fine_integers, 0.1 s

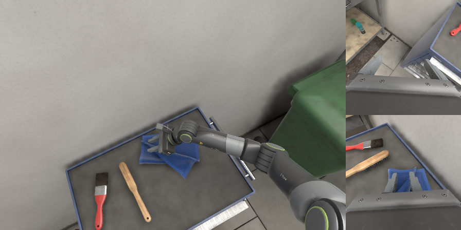R 602 -417 1040, 73 23 -64, 30 -95 1, 30. L 571 267 1062, 58 -29 -76, -25 -95 17, 110. Camera 342 -144 1906, 22 -44 -87, -95 -31 -8
60218,-41673,103973,-27083,-4215,-12622,3047,57078,26733,106223,27261,-2672,9436,11000

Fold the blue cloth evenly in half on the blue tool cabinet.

55515,-39844,104095,-27269,-3755,-12700,4547,57026,26758,106229,27257,-2664,9447,11000
